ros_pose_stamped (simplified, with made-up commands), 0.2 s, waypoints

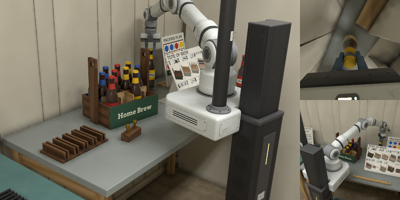R 750 -233 220, -1 0 -100, -71 -71 1, 31. Base. Camera -852 1153 733, 71 -61 -35, -65 -76 2
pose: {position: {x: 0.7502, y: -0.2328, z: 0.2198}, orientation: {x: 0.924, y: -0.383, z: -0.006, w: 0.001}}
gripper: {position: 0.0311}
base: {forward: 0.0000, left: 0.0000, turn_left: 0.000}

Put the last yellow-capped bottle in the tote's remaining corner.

pose: {position: {x: 0.7381, y: -0.2296, z: 0.2748}, orientation: {x: 0.934, y: -0.358, z: -0.001, w: 0.002}}
gripper: {position: 0.0003}
